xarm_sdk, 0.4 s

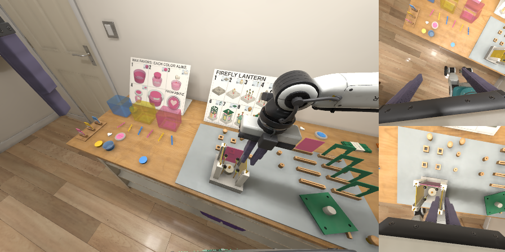R 361 -211 157, 0 0 -100, -37 -93 0, 18. L 331 290 403, 0 0 -100, 18 -98 0, 128. Base. Camera 151 -3 542, 70 -3 -72, -4 -100 0
right.set_servo_cartesian([360.9, -211.1, 156.5, 179.8, 0.1, -21.8])
right.set_gripper_position(119)
left.set_servo_cartesian([330.9, 290.3, 403.1, -179.9, 0.2, 10.5])
left.set_gripper_position(850)
base.move(0.0, 0.0, 0.0)

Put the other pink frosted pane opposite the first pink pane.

right.set_servo_cartesian([387.8, -296.7, 177.1, 179.9, 0.1, -38.4])
left.set_servo_cartesian([330.7, 290.2, 403.2, -179.9, 0.2, 10.5])
